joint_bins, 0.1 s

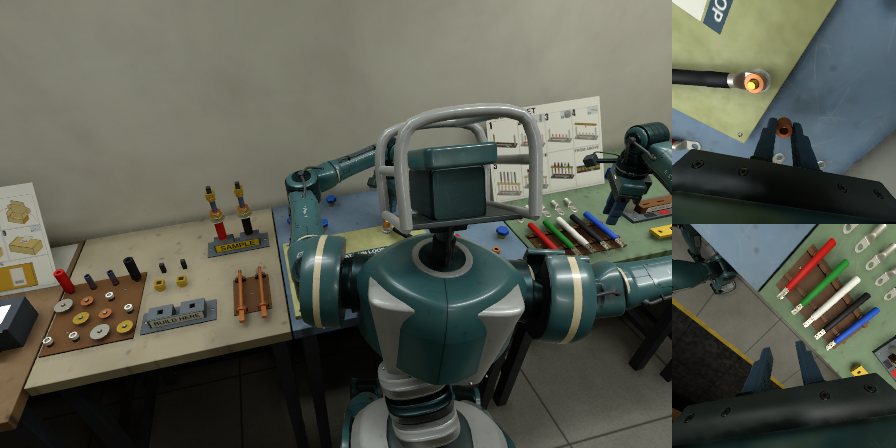R joints 145 80 -123 101 -77 108 -58, 374 -450 185, 1 0 -100, 98 -20 1, 33. L joints 93 19 -89 70 92 -92 1, 555 91 62, 1 0 -100, 77 64 0, 21. Torso joints 267. Base. Camera -497 92 822, 78 13 -62, 12 -99 -6

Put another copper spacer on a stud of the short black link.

128 128 128 128 128 128 128 76 129 146 130 149 129 125 136 25 129 128 128 128
